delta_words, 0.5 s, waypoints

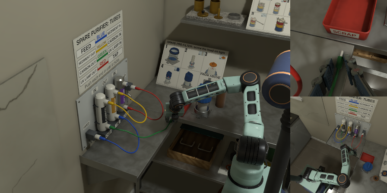R 149 1165 1563, -4 83 55, 100 0 8, 27. Base. Camera 1189, 0 54 84, 100 0 0

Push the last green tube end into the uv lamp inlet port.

R right 1 down 2 tipaway 0 close 18 B500500500
